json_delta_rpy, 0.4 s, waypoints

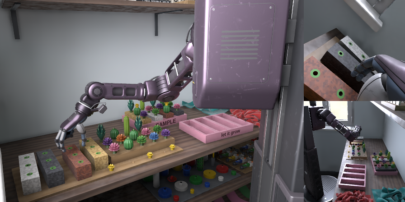R 516 -170 867, 0 0 -100, 76 65 0, 55, tips 13 6 105, 20 73 105, 5 73 105, -8 33 56, -18 33 50. Base. Camera 141 566 1227, 13 -96 -26, -99 -13 -2

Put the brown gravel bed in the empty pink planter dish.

{"arm": {"position": {"x": -3.4, "y": 3.1, "z": -36.1}, "rotation": {"roll": -0.1, "pitch": 0.1, "yaw": 0.3}, "thumb": {"thumb_x": 0.1, "thumb_y": -0.3, "thumb_z": 0.0}, "index": {"index_x": 0.0, "index_y": 0.2, "index_z": 0.0}, "middle": {"middle_x": 0.0, "middle_y": -0.3, "middle_z": 0.3}, "ring": {"ring_x": 0.0, "ring_y": 0.1, "ring_z": 0.2}, "little": {"little_x": 0.6, "little_y": -0.4, "little_z": 0.1}}, "base": {"forward": -0.1, "left": 0.0, "turn_left": 0.0}}
